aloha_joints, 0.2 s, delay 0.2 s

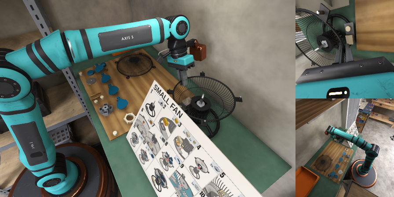R joints 6 10 84 -22 83 -7, 762 -150 159, 1 -37 -93, -6 93 -37, 7. Base. Camera 385 -523 637, 31 59 -74, 86 -51 -5
[0.096, 0.175, 1.472, -0.377, 1.448, -0.121, 0.07, 0.000, 0.000, 0.000]

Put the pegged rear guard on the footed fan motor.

[0.095, 0.175, 1.496, -0.386, 1.426, -0.110, 0.00, 0.000, 0.000, 0.000]
